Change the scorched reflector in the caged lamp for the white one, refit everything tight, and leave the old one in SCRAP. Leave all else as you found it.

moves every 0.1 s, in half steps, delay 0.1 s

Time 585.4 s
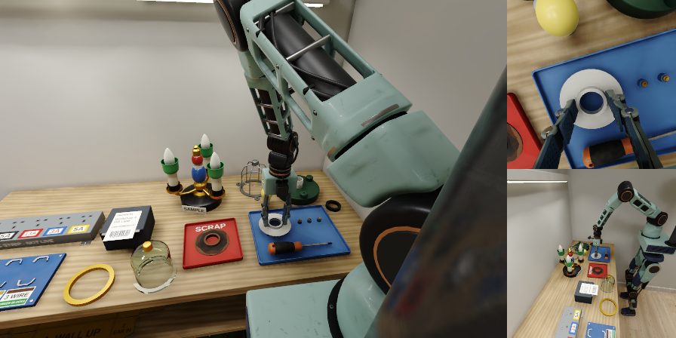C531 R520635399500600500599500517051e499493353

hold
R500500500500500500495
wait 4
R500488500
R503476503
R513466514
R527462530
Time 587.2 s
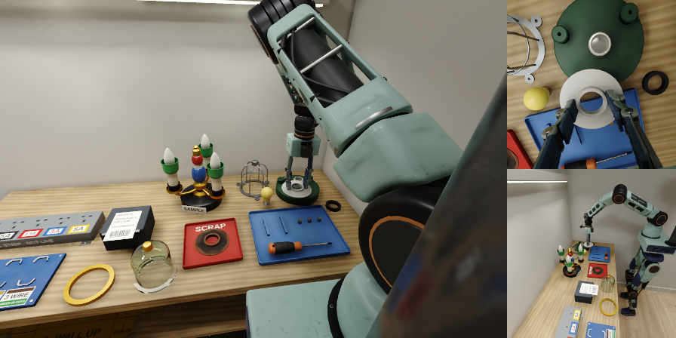C531 R542618431500600499599500517051e512498363

R522490587
R516492574
R511500552
R506508528
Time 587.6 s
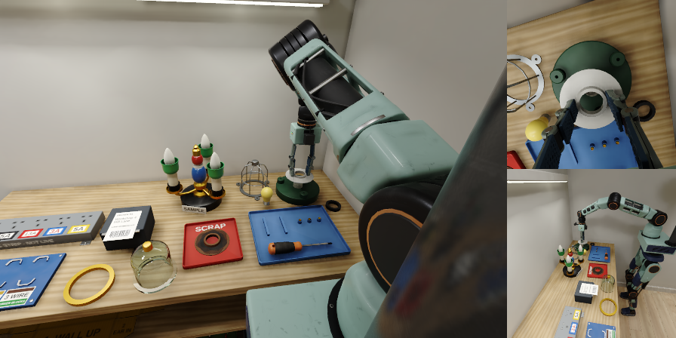C531 R546617450500600499599500517051e523513372

R500514511
R500516504
R501512502
R500506500
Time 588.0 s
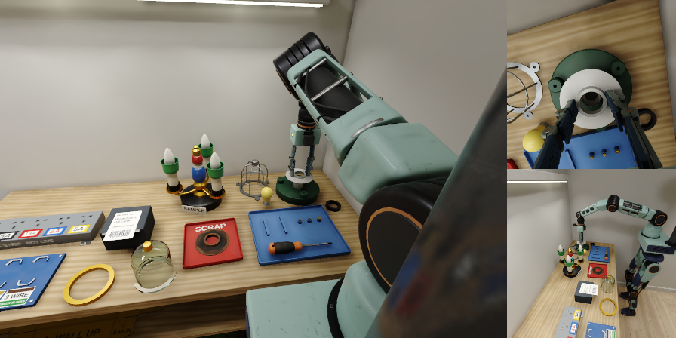C531 R547620451500600500599500517051e524515373

Re493504499
hold
hold
hold
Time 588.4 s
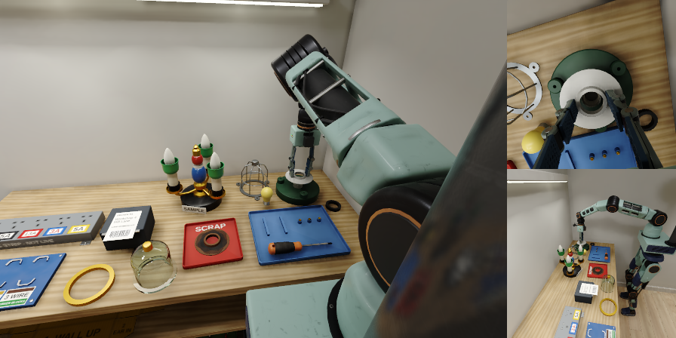C531 R547620451500600500599500517051e523516373

hold
R498502501
R498504501
R500508500
R500510500
R500510500
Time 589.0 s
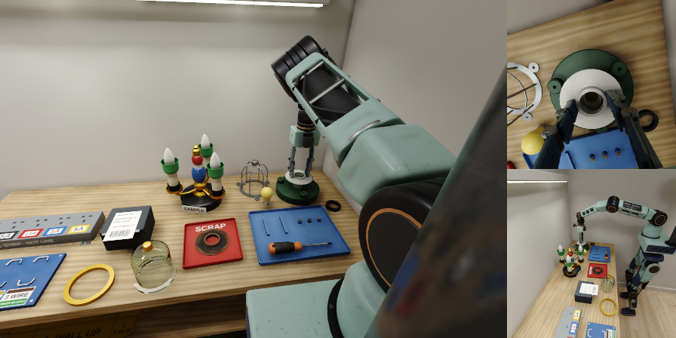C531 R546621451500600500599500517051e523517373

R500510500
R500510500
R500510500
R500510500
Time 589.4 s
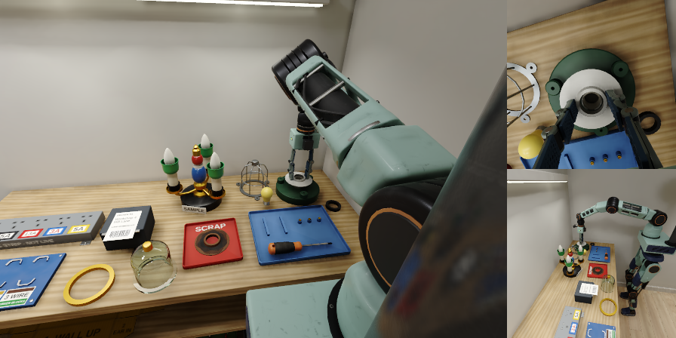C531 R546624451500600500599500517051e523518374

R500510500
R501510502
R501508502
R502510499
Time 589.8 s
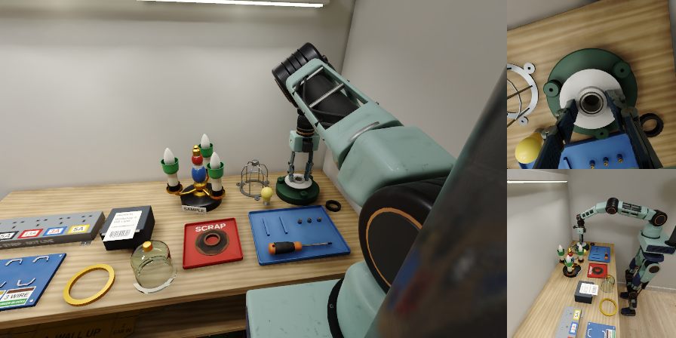C531 R546626451500600500599500517051e524520374

R502510499
R500510500
R500510500
R500510500
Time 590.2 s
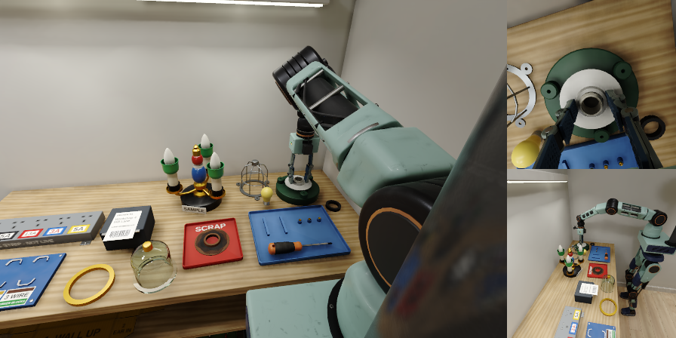C531 R547628451500600500599500517051e524521374

R500510500
R498510501
R500508500
R500506500
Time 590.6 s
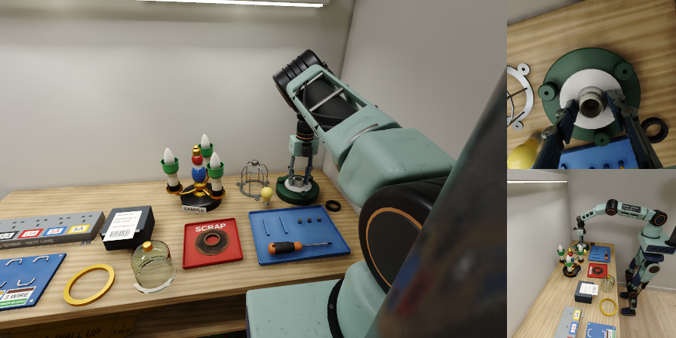C531 R546630451500600500599500517051e524523375

R500506500
R500506500
R500504500
R500504500
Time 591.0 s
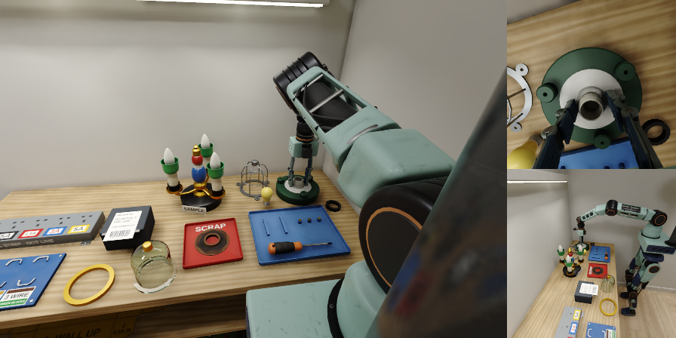C531 R547631451500600500599500517051e524523375

hold
R500500500
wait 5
R500500500500500500517
hold
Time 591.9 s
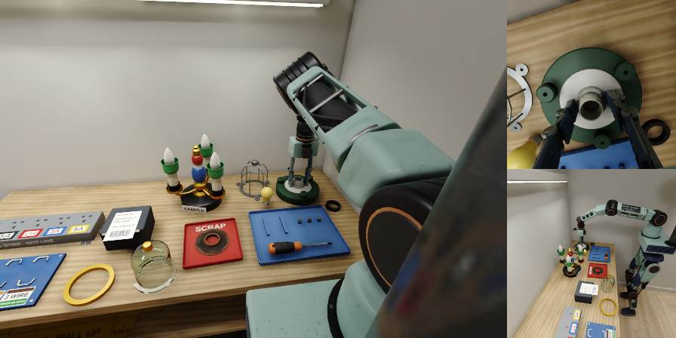C531 R547631451500600500599500517051e524523375

hold
hold
hold
hold
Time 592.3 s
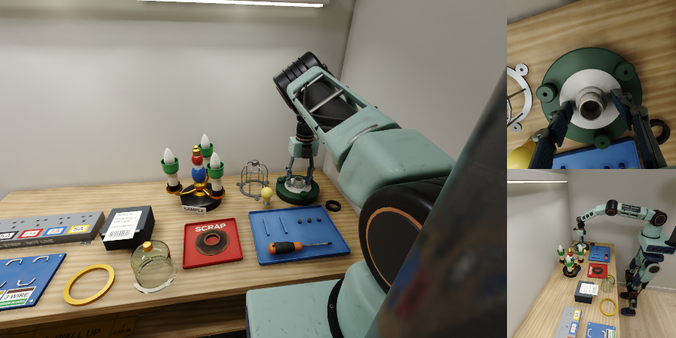C531 R547631451500600500599500517068e524523375

R500494500
R500480500
R500460500
R500442500500502500500
R505448496500512500500
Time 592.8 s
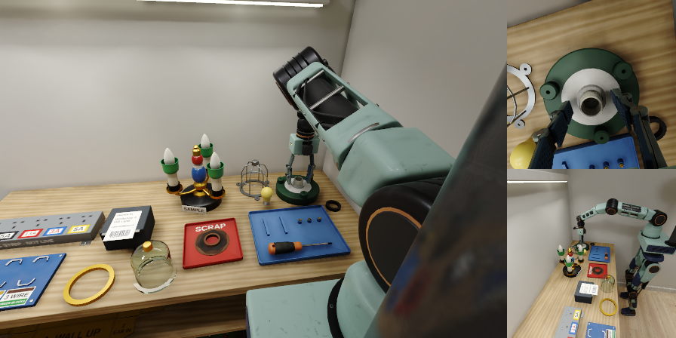C531 R547627451500600500599500517068e524520374

R515470489500524500500
R529490478498540501500
R542496468498558501500
R552500461500574500500e493484494
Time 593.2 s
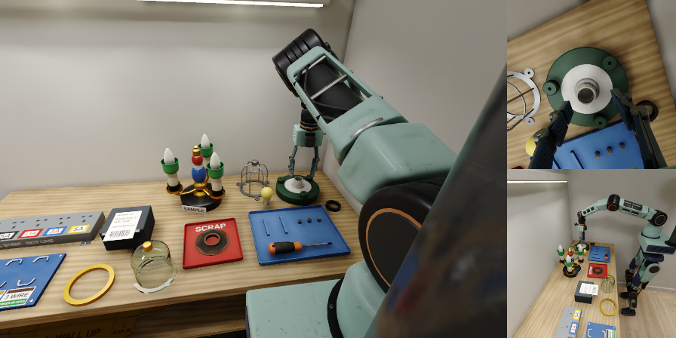C531 R551619448500600500600500493068e523512372

R555500457500582500500
R556504455500584500500
R559506456500582500500
R559516456498582501500e503506503
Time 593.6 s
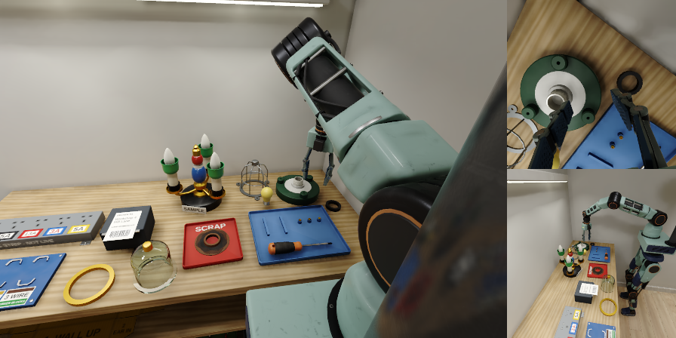C531 R562620440500600501582501443068e523509371

R557534456498582501500
R551546462497572499500
R541546470499556498500
R526542479500536500500
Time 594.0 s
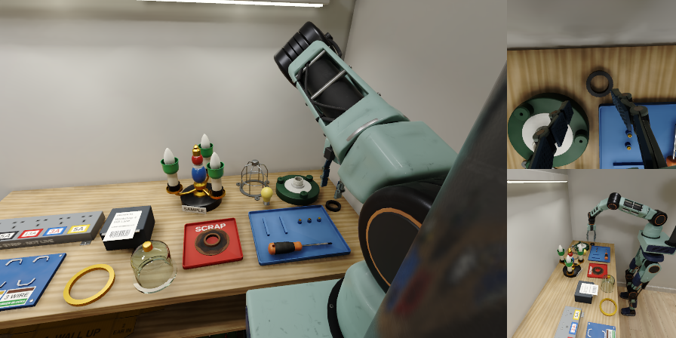C531 R574626430500600500535500406068e524512372

R511534491500518500500
R504524498
R500512500
hold
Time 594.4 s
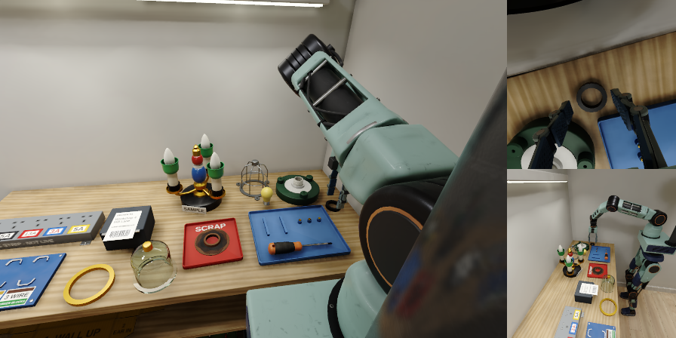C531 R578633428500600500518500402068e526516374

R500500500
hold
hold
R498510501
R498522501
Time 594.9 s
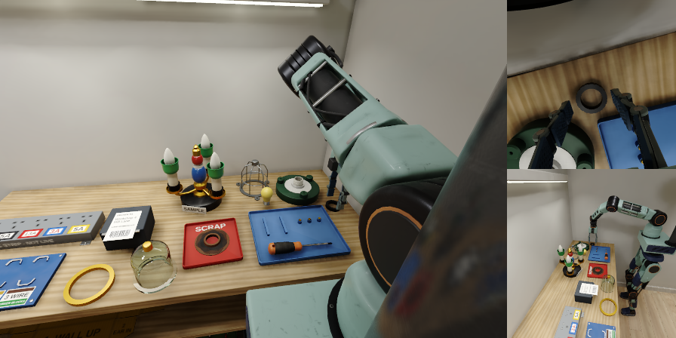C531 R578635428500600500518500402068e526517374

R500526500
R500522500
R499514498
hold
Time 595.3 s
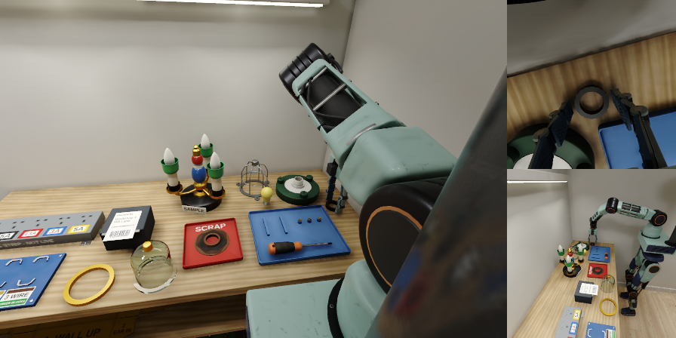C531 R577639428500600500518500402068e527519375

R500500500
R501500502500502500481
hold
R500500500500500500500
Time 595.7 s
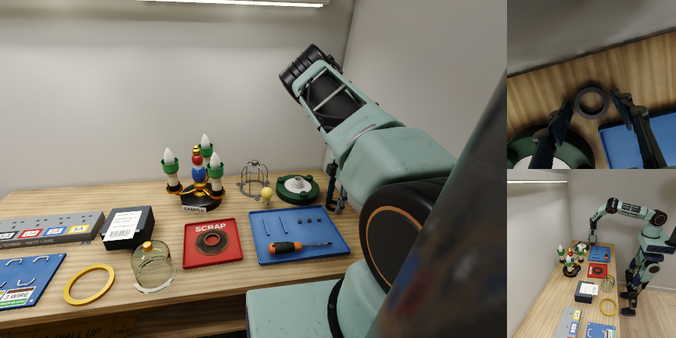C531 R578639428500600500518500402066e527520375

hold
hold
hold
R500500500500500500494
hold
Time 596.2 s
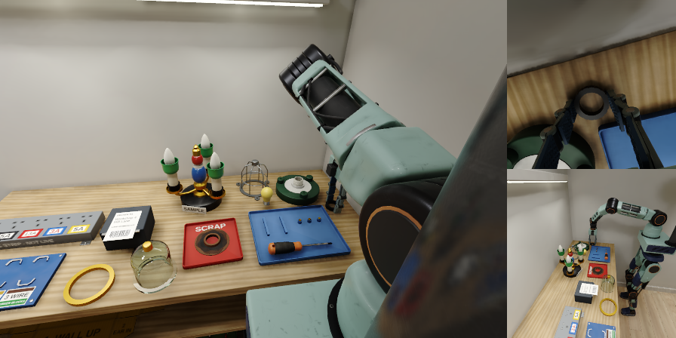C531 R577639428500600500518500402053e527520375

hold
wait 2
R500486500e492496497
R498472501500496500500
R495466502500482500500
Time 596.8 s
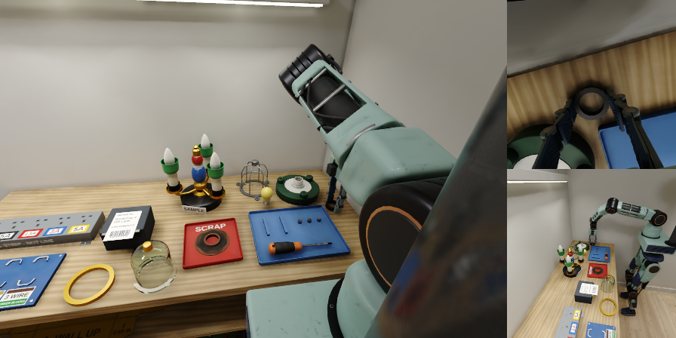C531 R577637428500600500518500402053e526519374

R492466506500466500500
R485466511500446500500
R481466515500430500500
R477466517500422500500e497476493
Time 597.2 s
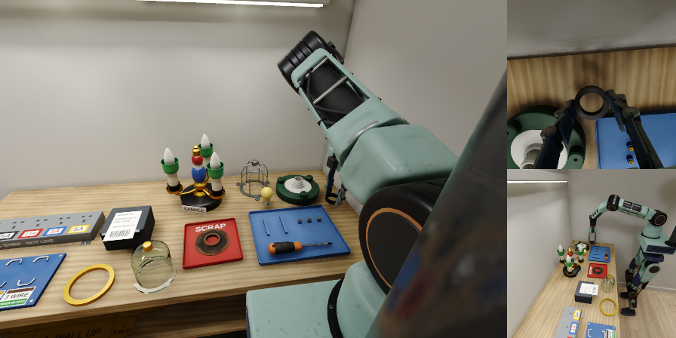C531 R575631429500600500542500409053e526514373

R479468516500420500500
R477474517499420498500
R477478517500420500500
R477484517500420500500
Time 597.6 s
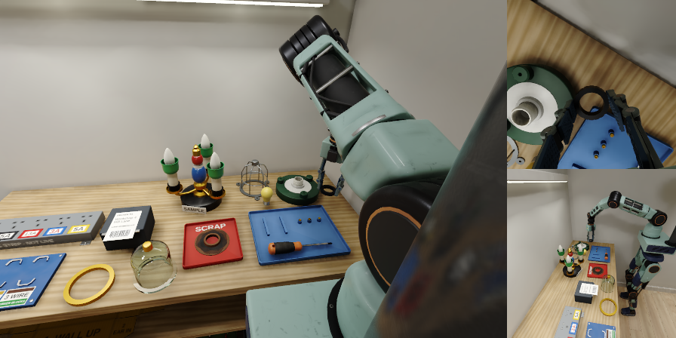C531 R571624433500600500586500450053e526508372

R479488516500420500500e505490498
R477492517500420500500e504496498
R475494518500418500500
R480494518500420500500
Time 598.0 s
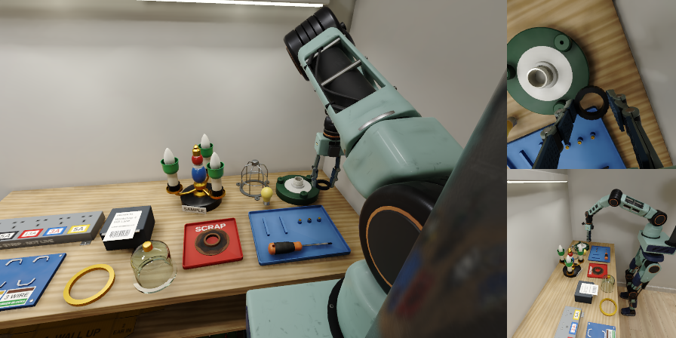C531 R565621436500600500600500509053e528506371

R478494519500420500500
R477496517500418500500
R476496515500418500500
R477494517502420499500e505498502
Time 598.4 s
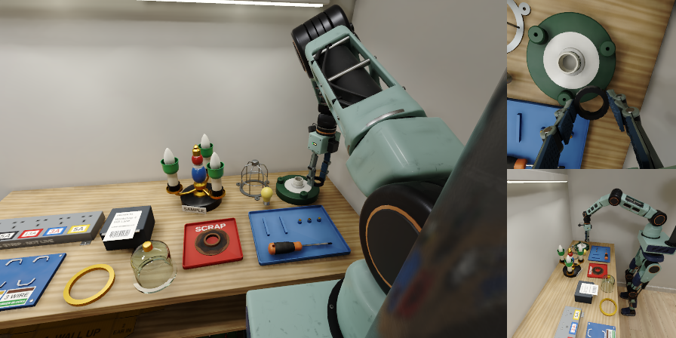C531 R560620441500600500571500571053e531505371

R477494517502418499500e503500503
R477496517500418500500e507502501
R479496516500420500500
R477496517500420500500
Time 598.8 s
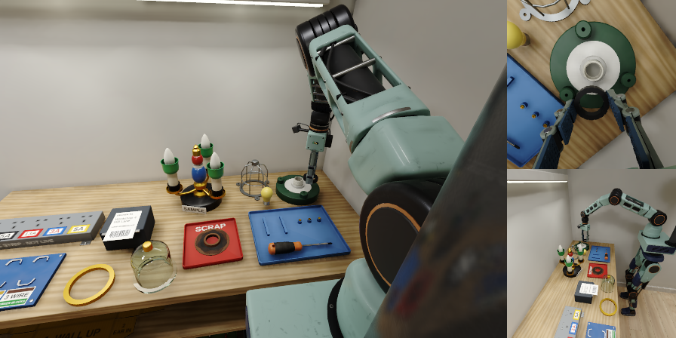C531 R555619444500600500524500597053e532505371

R477494517500418500500
R477494517500418500500
R477494517500422500500
R481496515500428500500
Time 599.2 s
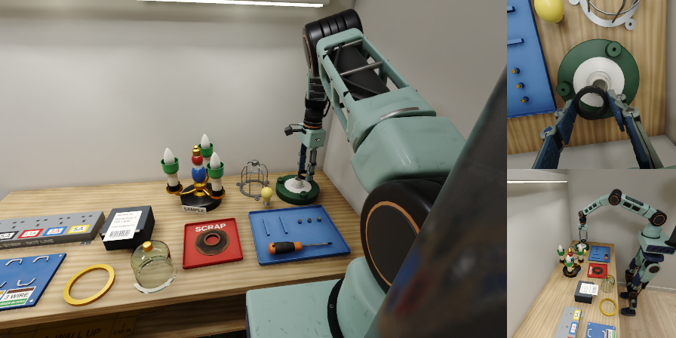C531 R550618448500600500456500590053e536506372

R483498512500438500500
R489502509500456500500e501508502
R494508505501474502500e497510503
R496516502e497510503
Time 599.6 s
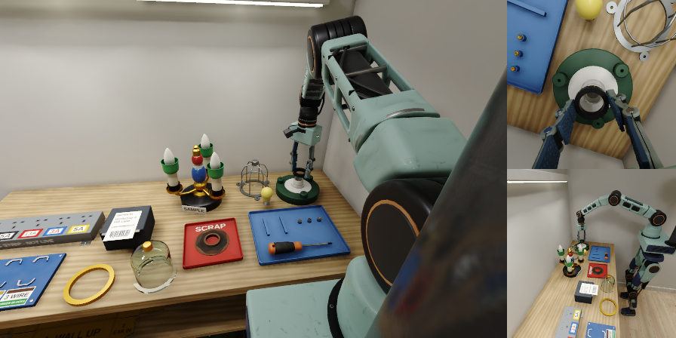C531 R546618451500600500424500565053e536508373

R498518501502498499500e500508504
R500514500e502506504
R500506500500500500500e502506504
hold
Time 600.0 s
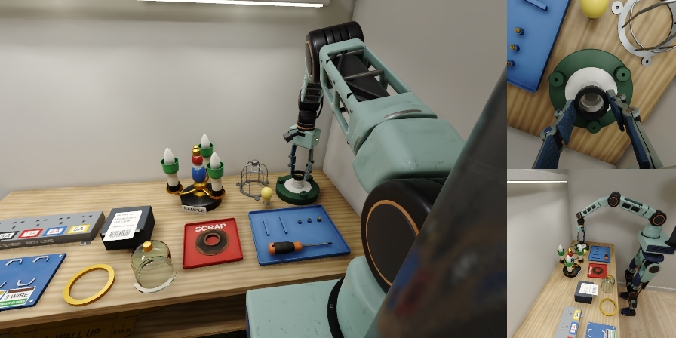C531 R546621451500600500422500563053e536509373

hold
hold
R500502500
hold
R500506500
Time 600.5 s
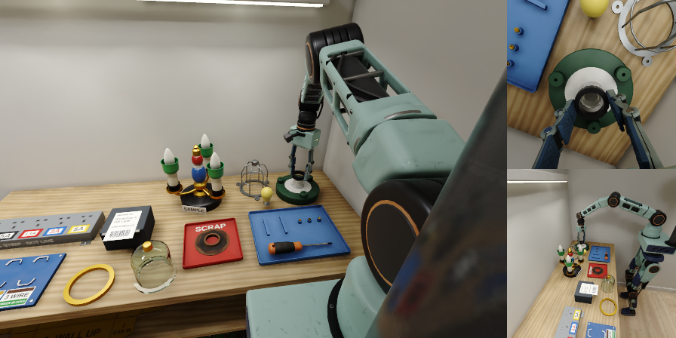C531 R546621451500600500422500563053e537510373

R500508500
R500510500
R500510500
R500510500
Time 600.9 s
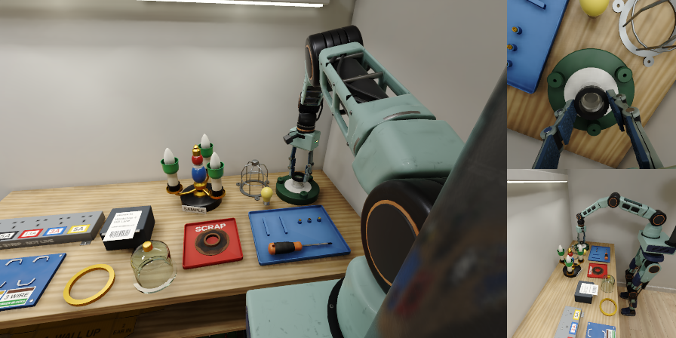C531 R546623451500600500422500563053e537511374

R500510500
R500510500
R500508500
R500508500
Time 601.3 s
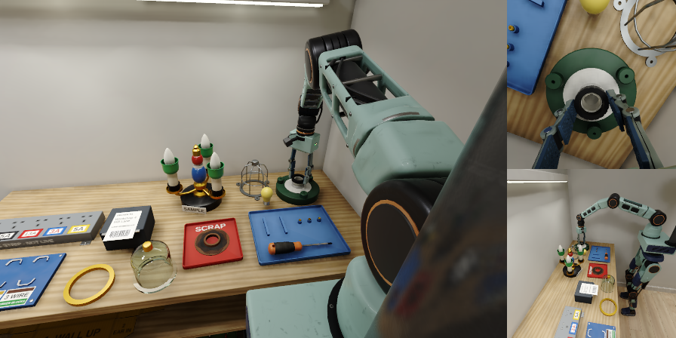C531 R546625451500600500422500563053e537512374

R500510500
R500510500
R500508500
R500506500
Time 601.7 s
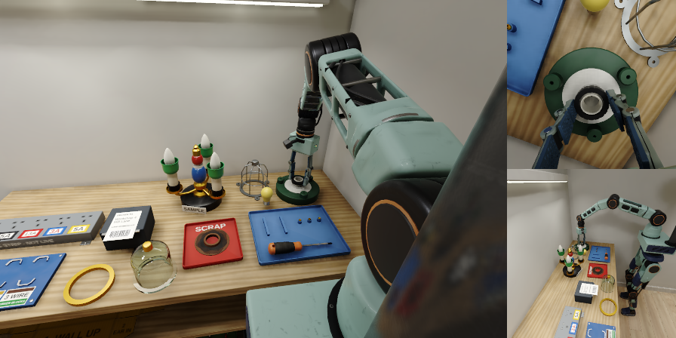C531 R546627451500600500422500563053e537513375

R500504500
R500504500
hold
R500500500
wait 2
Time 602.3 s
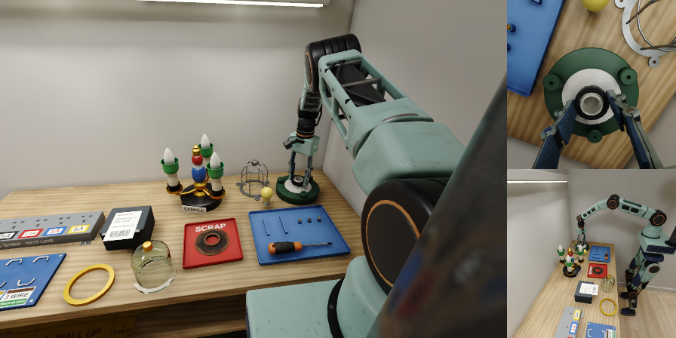C531 R546628451500600500422500563053e537514375

hold
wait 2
R500502500500548500500
R500502500500594500500
R500504500500612500500
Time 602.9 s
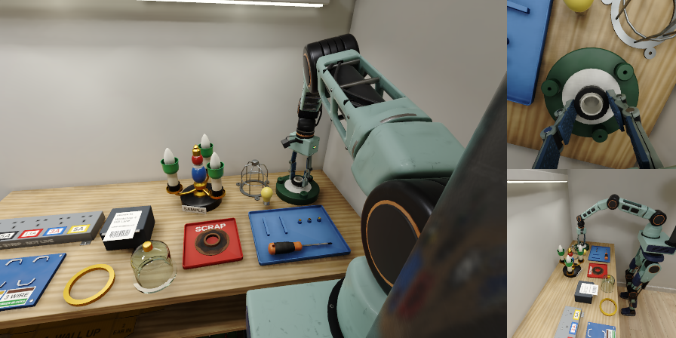C531 R546628451500600500440500580053e536514375

R501504502500614500500
R501504502500612500500e473514499
R501504502500612500500
R501504502500612500500
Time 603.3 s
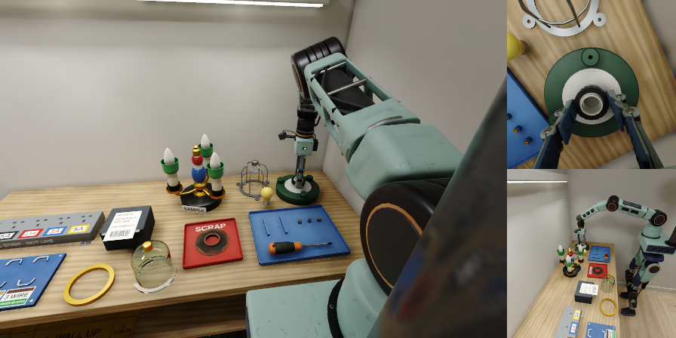C531 R546628451500600500520500598053e531516375

R501504502501614502500
R501504502501614502500
R501504502500614500500e478516499
R501504502500614500500
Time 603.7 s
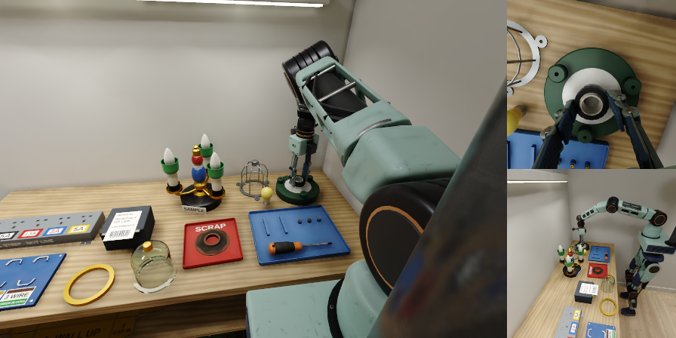C531 R546628451500600500588500548053e528518375

R501504502500614500500
R503504501500612500500
R503504501500612500500
R502504499500612500500e482516499
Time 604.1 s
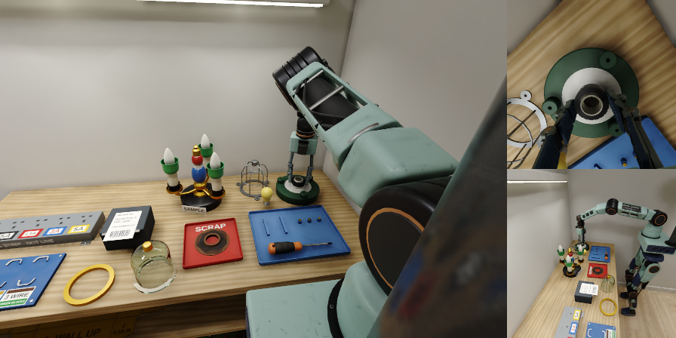C531 R546628451500600500590500456053e523521374

R502504499500614500500
R502504499500612500500
R502504499501612502500
R502504499501614502500e487516500
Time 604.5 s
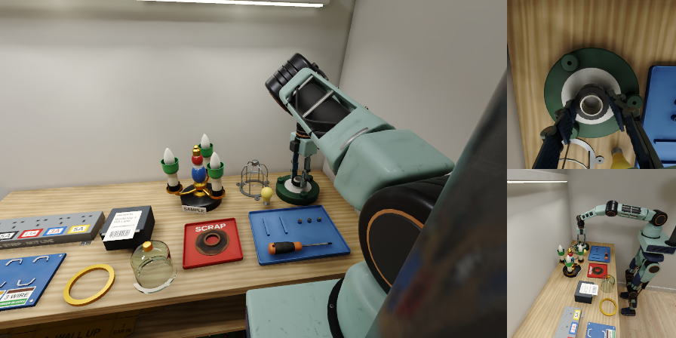C531 R547628451500600500536500407053e521524374

R502504499500614500500
R500504500500614500500
R500504500502604499500
R500504500502564499500
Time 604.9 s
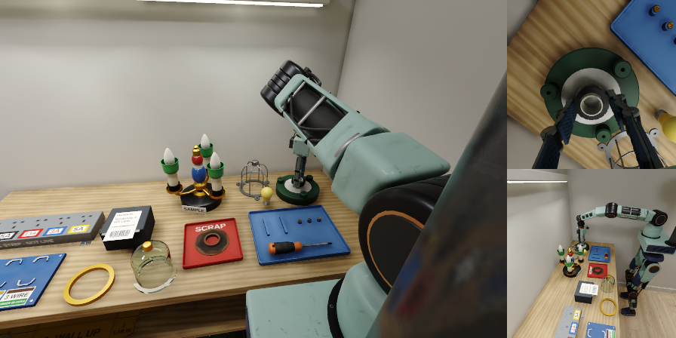C531 R547628451500600500453500412053e518527374

R500504500500524500500
hold
hold
R500504500500500500512
hold
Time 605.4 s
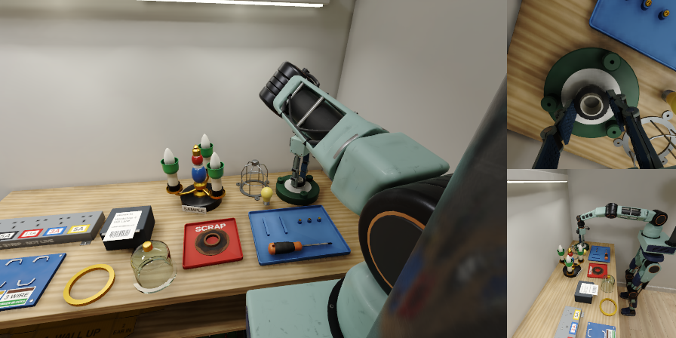C531 R547628451500600500437500422053e518527374

hold
hold
R502498499500492500500
R500500500500452500500
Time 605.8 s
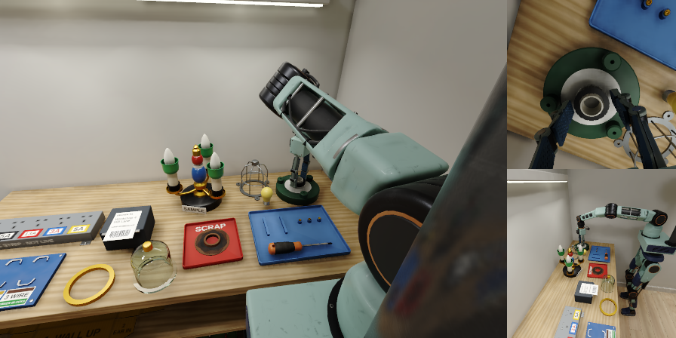C531 R547628451500600500437500422066e518527374

R500500500500410500500e504494500
R500500500500392500500
R500500500500388500500
R501498502502386499500
